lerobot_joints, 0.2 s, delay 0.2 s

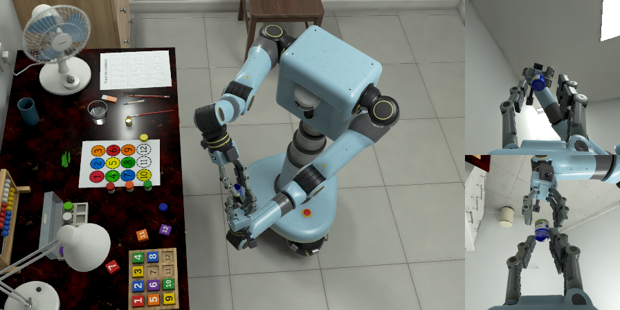R joints 100 -17 39 37 -109 -44, 643 75 416, 11 61 -78, -99 16 -1, 25. L joints 60 -12 36 -15 91 -76, 639 84 370, -4 -12 99, -91 41 1, 52. Torso joints 303. Camera 1324 486 1753, -47 -31 -83, -63 77 7
{"right_j1.pos": 100.4, "right_j2.pos": -16.8, "right_j3.pos": 39.4, "right_j4.pos": 36.9, "right_j5.pos": -108.7, "right_j6.pos": -44.3, "right_grip.pos": 24, "left_j1.pos": 59.8, "left_j2.pos": -12.1, "left_j3.pos": 36.3, "left_j4.pos": -14.7, "left_j5.pos": 91.4, "left_j6.pos": -75.6, "left_grip.pos": 50, "t1.pos": 302.7}

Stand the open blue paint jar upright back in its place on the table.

{"right_j1.pos": 93.4, "right_j2.pos": -10.5, "right_j3.pos": 48.9, "right_j4.pos": 34.8, "right_j5.pos": -111.6, "right_j6.pos": -41.0, "right_grip.pos": 0, "left_j1.pos": 61.4, "left_j2.pos": -11.5, "left_j3.pos": 29.7, "left_j4.pos": -14.2, "left_j5.pos": 96.4, "left_j6.pos": -76.6, "left_grip.pos": 50, "t1.pos": 302.7}
